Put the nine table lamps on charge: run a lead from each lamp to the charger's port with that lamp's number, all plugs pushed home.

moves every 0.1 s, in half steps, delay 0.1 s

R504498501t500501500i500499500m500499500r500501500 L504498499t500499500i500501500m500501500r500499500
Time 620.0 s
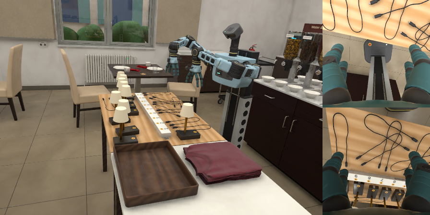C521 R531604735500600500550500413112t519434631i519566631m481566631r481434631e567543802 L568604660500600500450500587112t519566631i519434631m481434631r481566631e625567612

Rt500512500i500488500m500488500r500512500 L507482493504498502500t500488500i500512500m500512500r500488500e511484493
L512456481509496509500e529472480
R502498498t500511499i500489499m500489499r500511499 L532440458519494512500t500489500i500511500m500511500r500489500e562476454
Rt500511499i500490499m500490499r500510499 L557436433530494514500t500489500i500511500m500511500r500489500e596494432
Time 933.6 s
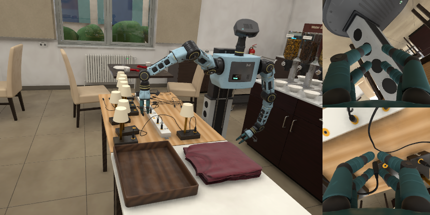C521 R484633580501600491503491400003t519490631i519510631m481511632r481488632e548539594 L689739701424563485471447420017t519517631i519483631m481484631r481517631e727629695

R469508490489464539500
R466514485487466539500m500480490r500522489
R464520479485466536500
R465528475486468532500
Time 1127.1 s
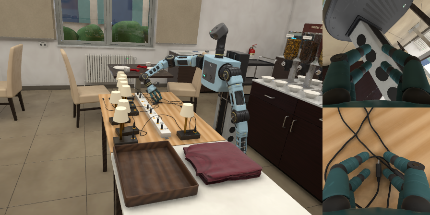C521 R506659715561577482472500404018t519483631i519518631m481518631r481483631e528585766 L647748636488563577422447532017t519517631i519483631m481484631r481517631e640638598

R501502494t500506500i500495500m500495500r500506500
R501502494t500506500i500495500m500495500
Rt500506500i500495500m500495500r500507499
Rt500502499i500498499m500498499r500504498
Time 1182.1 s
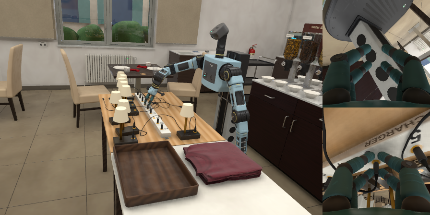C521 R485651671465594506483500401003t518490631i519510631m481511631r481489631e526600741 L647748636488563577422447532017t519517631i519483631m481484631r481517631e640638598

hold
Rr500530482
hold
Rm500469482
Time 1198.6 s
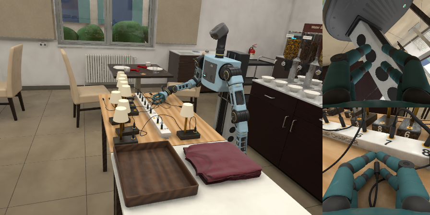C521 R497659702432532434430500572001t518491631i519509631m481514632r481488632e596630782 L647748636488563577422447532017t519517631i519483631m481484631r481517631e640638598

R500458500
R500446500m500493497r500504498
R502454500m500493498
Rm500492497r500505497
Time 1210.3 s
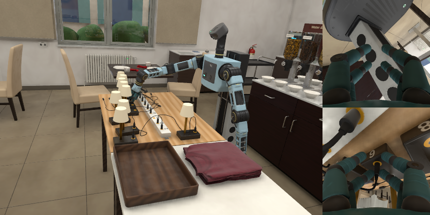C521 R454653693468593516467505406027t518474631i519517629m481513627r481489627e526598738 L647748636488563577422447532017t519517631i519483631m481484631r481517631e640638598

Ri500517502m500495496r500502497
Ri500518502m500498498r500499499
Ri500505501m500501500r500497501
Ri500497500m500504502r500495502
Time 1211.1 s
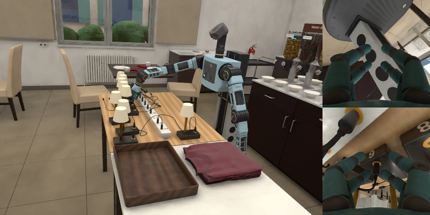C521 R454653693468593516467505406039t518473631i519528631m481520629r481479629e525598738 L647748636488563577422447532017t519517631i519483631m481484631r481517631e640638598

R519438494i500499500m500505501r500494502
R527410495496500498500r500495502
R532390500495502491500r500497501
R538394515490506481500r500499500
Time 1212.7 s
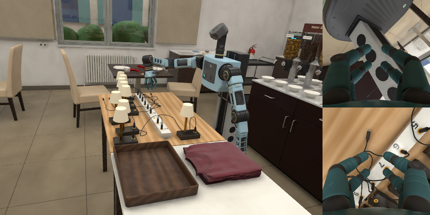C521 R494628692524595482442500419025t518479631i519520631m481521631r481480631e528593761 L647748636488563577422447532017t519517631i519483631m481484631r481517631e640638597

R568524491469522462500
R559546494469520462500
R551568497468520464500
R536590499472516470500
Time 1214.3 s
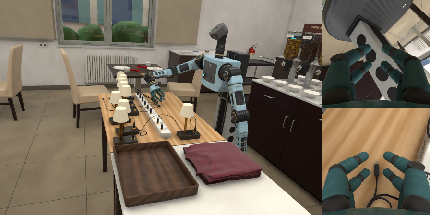C521 R509653690547573450427500432025t518479631i519520631m481521631r481479631e538609770 L647748636488563577422447532017t519517631i519483631m481484631r481517631e640638597

R502538500
R502530500
R502524500
hold
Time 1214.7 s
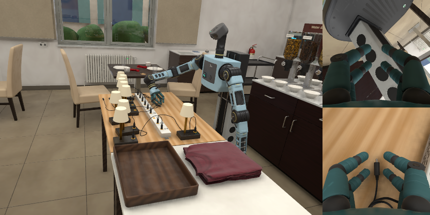C521 R509658690547573450427500432025t518479631i519520631m481521631r481479631e539610769 L647748636488563577422447532017t519517631i519483631m481484631r481517631e640638597

R500508500
hold
Rt500505500i500495500m500496500r500505500
hold
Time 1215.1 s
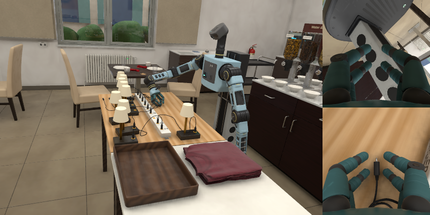C521 R509659690547573450427500432024t518480631i519520631m481520631r481479631e539611768 L647748636488563577422447532017t519517631i519483631m481484631r481517631e640638597

R502502502t500505500i500495500m500496500
Rt500505500i500495500m500495500r500505500
Rt500505500i500495500m500495500r500505500
Rt500505500i500495500m500495500r500506500
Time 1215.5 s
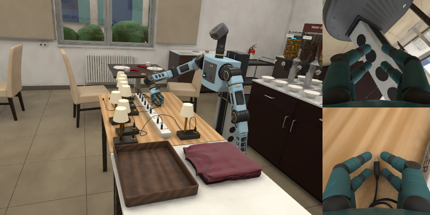C521 R509659690547573450427500432010t518487631i519513631m481516631r481483632e539611769 L647748636488563577422447532017t519517631i519483631m481484631r481517631e640638597

Rt500505500i500495500m500495500r500506500
Rt500505500i500495500m500495500r500507499
Rt500505500i500495500m500495500r500507499
Rt500505500i500495500m500495500r500507499
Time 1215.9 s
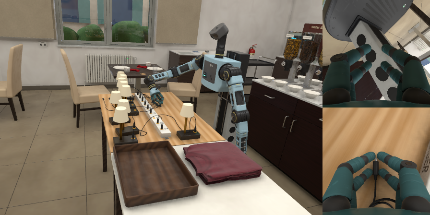C521 R509659690547573450427501432000t518493631i519508631m481511631r481485632e539611769 L647748636488563577422447532017t519517631i519483631m481484631r481517631e640638597

R500502498t500497500i500502500m500499500r500505499
R500492500r500506499
R500478500m500499499r500507498
R500458500m500498499r500507498
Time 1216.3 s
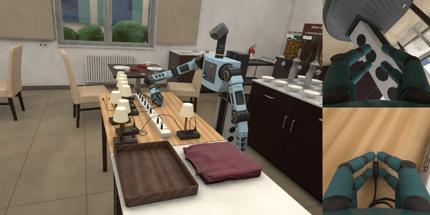C521 R508658690547573450426501432003t518490631i519509631m481512632r481487632e539611769 L647748636488563577422447532017t519517631i519483631m481484631r481517631e640638597

R502444500r500506498
R504454501m500496498r500506498
Rm500495498
Rr500506498
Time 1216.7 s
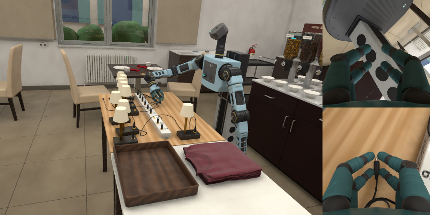C521 R509651690546573450426500432004t518490631i519510631m481513632r481489632e539609770 L647748636488563577422447532017t519517631i519483631m481484631r481517631e640638597

Rm500494498r500506497
Rr500507497
Rm500493498
hold
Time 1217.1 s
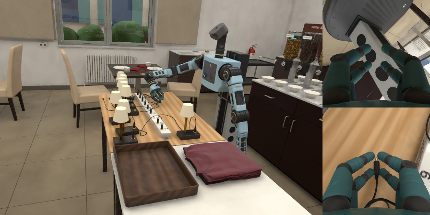C521 R509651690547573450426500432004t518490631i519510631m481513632r481489631e538609770 L647748636488563577422447532017t519517631i519483631m481484631r481517631e640638597

Rm500492497r500507497
R507500491500502502500
R514500482500504502500m500491497
R524502471500506500500r500508497
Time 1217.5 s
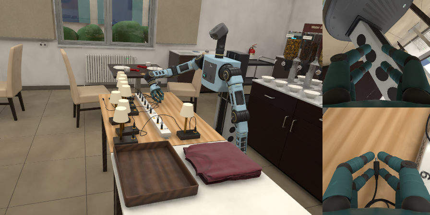C521 R509651689546573449426500433004t518490631i519510631m481512632r481489631e539609770 L647748636488563577422447532017t519517631i519483631m481484631r481517631e640638597

R529504465500508500500m500491497
R533504460500508500500
R534506456500510500500m500490496
R534504456r500509496
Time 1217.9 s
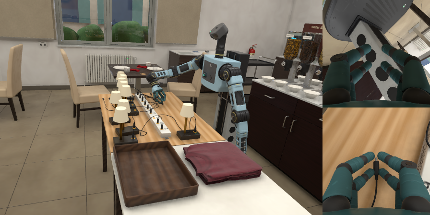C521 R513652684544573448423500436004t518490631i519510631m481512632r481489632e539610770 L647748636488563577422447532017t519517631i519483631m481484631r481517631e640638597

R534504456498508500500
R531504462498508500500m500490496
R526502467m500489496r500510496
R519502478500504500500m500489495
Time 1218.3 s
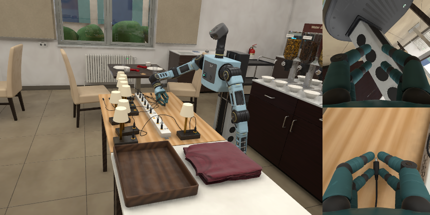C521 R518653676542573446421500439004t518490631i519510631m481512632r481489631e540612768 L647748636488563577422447532017t519517631i519483631m481484631r481517631e640638597

hold
Rm500488495
Rr500511496
hold
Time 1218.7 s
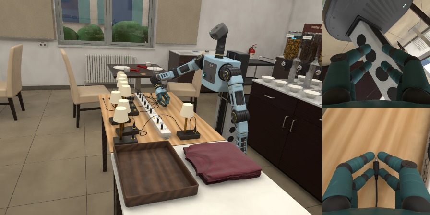C521 R519653674541573446420500440004t518490631i519510631m481511631r481489631e540613768 L647748636488563577422447532017t519517631i519483631m481484631r481517631e640638597

hold
R508494487498504500500m500488495r500512495
R516492472498506500500
R527494465498508500500m500487495
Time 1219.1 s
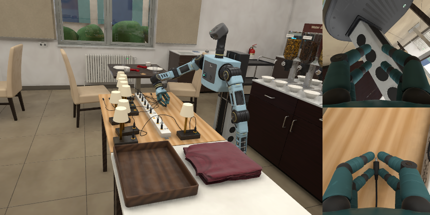C521 R520652673540573445419500441004t518490631i519510631m481511631r481489632e540613767 L647748636488563577422447532017t519517631i519483631m481484631r481517631e640638597

R532500468500508500500
R531512480r500513495
R526524485500504500500
R529530476m500487494
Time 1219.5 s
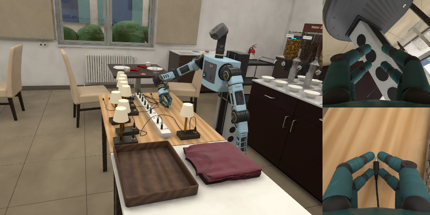C521 R524653669539573443417500444004t518490631i519510631m481511632r481489632e540614767 L647748636488563577422447532017t519517631i519483631m481484631r481517631e640638597

R536528458500502500500e499514478
R536522452m500486494r500514494
R532516456t500494500i500506500m500492495r500508495
R522510473t500489500i500511500m500499496r500501496
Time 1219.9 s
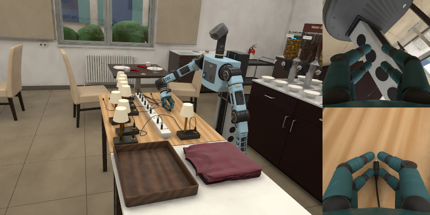C521 R529658663538573443417500444004t518490631i519510631m481511631r481489632e540617764 L647748636488563577422447532017t519517631i519483631m481484631r481517631e640638597

Rm500501496r500499496
Rm500502497r500498497
Rm500503498r500497498
Rm500506501r500495501
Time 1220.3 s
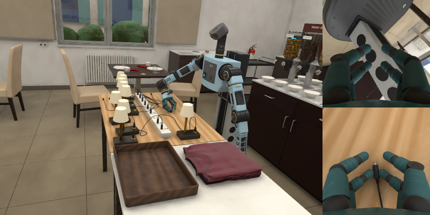C521 R531659660538573443417500445025t518479631i519520631m481513628r481486628e540618761 L647748636488563577422447532017t519517631i519483631m481484631r481517631e640638597

Rm500507503r500493503
R499498504492500497500m500506503
R499498506485500490500r500496502
R497500510476500485500m500502501
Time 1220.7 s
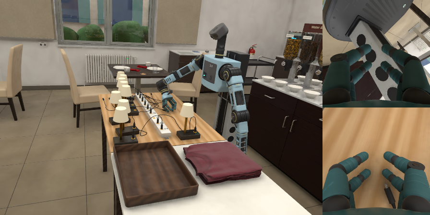C521 R531659660539571441417500445026t518479631i519521631m481520630r481480630e541618762 L647748636488563577422447532017t519517631i519483631m481484631r481517631e640638597

R497500510468500480500t500501500i500499500
R494502511465500475500t500504499i500494498m500496499r500505499
R494502513463500475500t500503500i500497500m500497500r500503500
R494502513463500475500t500503499i500495499m500496499r500504499
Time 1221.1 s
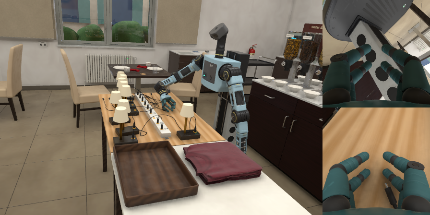C521 R530658661546557432417500444021t518481631i519518631m481519630r481481630e544621764 L647748636488563577422447532017t519517631i519483631m481484631r481517631e640638597

R496502512467500478500t500500501i500501501m500499501r500500501
R497502510472500482500m500500501
R497502508477500487500
R499502504485500492500i500501500
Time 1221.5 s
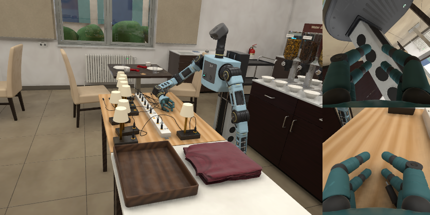C521 R529658663552536423417500444020t518482632i519518631m481518631r481482631e549626763 L647748636488563577422447532017t519517631i519483631m481484631r481517631e640638597

hold
hold
Rt500500499
hold
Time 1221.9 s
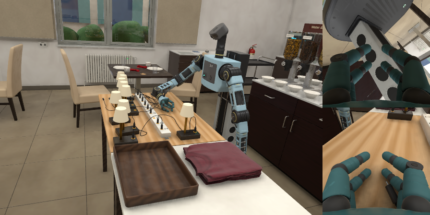C521 R529659663553533422417500444020t518482631i519518631m481518631r481482631e549626763 L647748636488563577422447532017t519517631i519483631m481484631r481517631e640638597

hold
R498488500t500497500i500503500m500503500r500497500
R496476499
R487466506500498500500
R478464513500496500500
R463472521500492500500
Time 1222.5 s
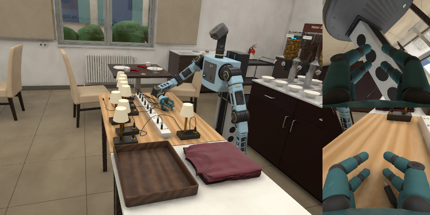C521 R528656663553533422417500444025t518479631i519521631m481520631r481479631e549626763 L647748636488563577422447532017t519517631i519483631m481484631r481517631e640638597

R451484524500490500500
R446494525500488500500
R451500524500490500500
R465500518500492500500
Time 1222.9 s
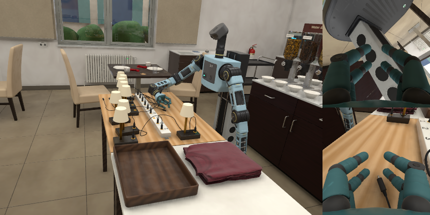C521 R520653667557533425420500439026t518479631i519521631m481521631r481479631e544623759 L647748636488563577422447532017t519517631i519483631m481484631r481517631e640638597

R478498511
hold
hold
hold
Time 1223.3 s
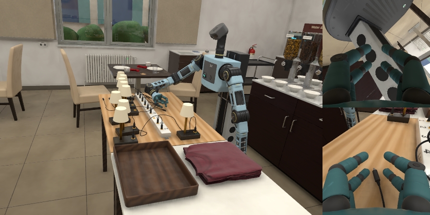C521 R517653669559532426422500437026t518479631i519521631m481521631r481479631e542622757 L647748636488563577422447532017t519517631i519483631m481484631r481517631e640638597

hold
R500510502500494500500i500499500m500498500r500502500
R500518500500488500500t500504499i500494498m500493498r500507498
R500526500500488500500t501500500i500499500m500499500r500501500
R500528500t500503499i500495498m500495498r500505498
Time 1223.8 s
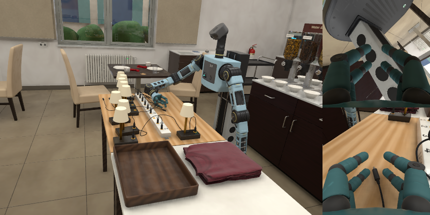C521 R516654669561533428424500435024t518479631i519520631m481519631r481481631e542622756 L647748636488563577422447532017t519517631i519483631m481484631r481517631e640638597

R502526500t500500501i500501501m500502501r500498501
R502520502
R502514502
Rr500499500
